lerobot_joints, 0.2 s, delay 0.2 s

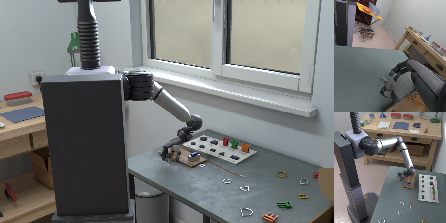R joints 83 -6 -50 101 -86 91 11, 284 -269 20, -29 7 -95, 24 97 0, 8, tips 15 25 90, 15 54 92, 5 36 62, -8 34 55. Torso joints 828. Base. Camera -1234 -214 742, 95 -3 -31, -4 -100 -2
{"j1.pos": 83.5, "j2.pos": -6.0, "j3.pos": -50.2, "j4.pos": 100.9, "j5.pos": -86.0, "j6.pos": 90.8, "j7.pos": 11.1, "grip.pos": 10, "thumb_x.pos": 14.8, "thumb_y.pos": 24.8, "thumb_z.pos": 90.0, "index_x.pos": 14.8, "index_y.pos": 54.2, "index_z.pos": 91.8, "middle_x.pos": 5.0, "middle_y.pos": 36.1, "middle_z.pos": 61.7, "ring_x.pos": -8.4, "ring_y.pos": 33.6, "ring_z.pos": 54.9, "t1.pos": 827.9, "forward.pos": 0.0, "left.pos": 0.0, "turn_left.pos": 0.0}

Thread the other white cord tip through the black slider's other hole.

{"j1.pos": 82.9, "j2.pos": 0.7, "j3.pos": -59.5, "j4.pos": 98.6, "j5.pos": -98.0, "j6.pos": 94.8, "j7.pos": -8.9, "grip.pos": 10, "thumb_x.pos": 14.8, "thumb_y.pos": 24.3, "thumb_z.pos": 90.0, "index_x.pos": 14.8, "index_y.pos": 54.1, "index_z.pos": 91.7, "middle_x.pos": 4.9, "middle_y.pos": 36.3, "middle_z.pos": 61.7, "ring_x.pos": -8.4, "ring_y.pos": 33.5, "ring_z.pos": 55.1, "t1.pos": 827.7, "forward.pos": 0.0, "left.pos": 0.3, "turn_left.pos": 0.0}
